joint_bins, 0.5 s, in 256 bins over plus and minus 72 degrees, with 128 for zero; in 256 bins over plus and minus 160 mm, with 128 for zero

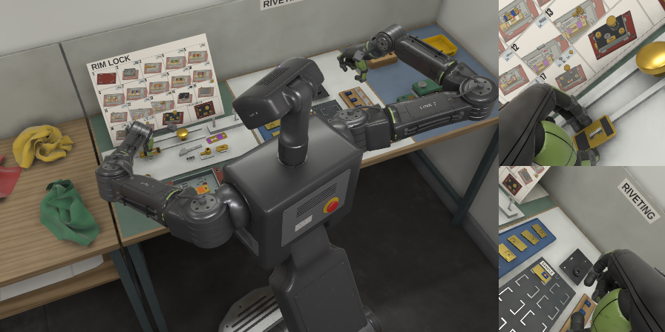R joints 72 122 -66 123 100 -54 5, 298 -488 1098, 0 1 -100, 100 -1 0, 22, tips 16 21 107, 16 73 108, 6 43 74, -10 40 66, -22 39 60. L joints 76 21 -103 61 62 -35 40, 645 95 844, 1 0 -100, -95 32 -1, 28, tips 15 -21 125, 24 -64 126, 6 -64 126, -10 -40 66, -21 -39 60. Torso joints 469. Base. Camera -542 517 2169, 53 -38 -76, -60 -80 -2

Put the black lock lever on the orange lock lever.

128 128 128 128 128 128 128 60 128 128 128 128 128 128 128 128 128 128 128 128 128 128 128 130 130 129 132 127 126 129 27 130 117 124 127 132 126 128 132 125 128 128 124 128 128 125 128 128 128 128
